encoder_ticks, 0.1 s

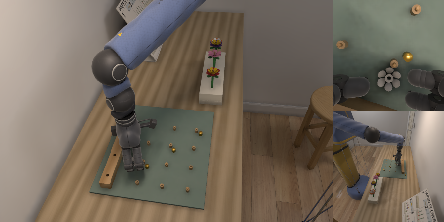R joints 76 6 -105 71 -71 -7 37, 781 111 39, -2 0 -100, -49 87 1, 45, tips 0 -35 159, 15 33 160, -15 33 160. Torso joints 902. Base. Camera 427 575 817, 31 -63 -71, -92 -39 -6
2918,2111,855,2861,1240,1967,2470,45,0,-35,159,15,33,160,-15,33,160,902,0,0,2048

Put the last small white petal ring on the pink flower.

2916,2106,854,2855,1245,1963,2468,45,0,-35,159,15,33,160,-15,33,160,902,0,0,2048
